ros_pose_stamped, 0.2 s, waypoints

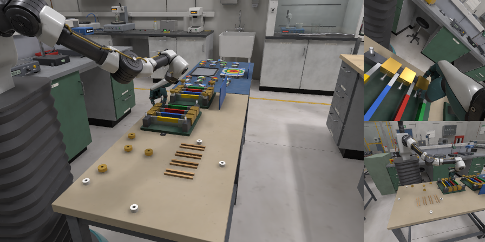R 396 -507 911, -4 2 -100, 28 96 1, 19, tips 15 23 125, 15 70 126, 6 45 63, -10 43 56, -22 41 51. Base. Camera -790 -655 1381, 90 3 -43, 2 -100 -1
pose: {position: {x: 0.3959, y: -0.5069, z: 0.9111}, orientation: {x: -0.143, y: -0.990, z: -0.007, w: 0.020}}
gripper: {position: 0.0188}
thumb: {thumb_x: 0.0149, thumb_y: 0.0234, thumb_z: 0.1247}
index: {index_x: 0.0154, index_y: 0.0697, index_z: 0.1257}
middle: {middle_x: 0.0064, middle_y: 0.0446, middle_z: 0.0629}
ring: {ring_x: -0.0100, ring_y: 0.0429, ring_z: 0.0562}
little: {little_x: -0.0218, little_y: 0.0413, little_z: 0.0508}
base: {forward: 0.0000, left: 0.0000, turn_left: 0.000}

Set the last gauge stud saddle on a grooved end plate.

pose: {position: {x: 0.3955, y: -0.5065, z: 0.9108}, orientation: {x: -0.143, y: -0.989, z: -0.007, w: 0.020}}
gripper: {position: 0.0234}
thumb: {thumb_x: 0.0149, thumb_y: 0.0194, thumb_z: 0.1247}
index: {index_x: 0.0154, index_y: 0.0737, index_z: 0.1257}
middle: {middle_x: 0.0064, middle_y: 0.0447, middle_z: 0.0629}
ring: {ring_x: -0.0101, ring_y: 0.0432, ring_z: 0.0561}
little: {little_x: -0.0213, little_y: 0.0411, little_z: 0.0514}
base: {forward: 0.0001, left: 0.0001, turn_left: 0.000}
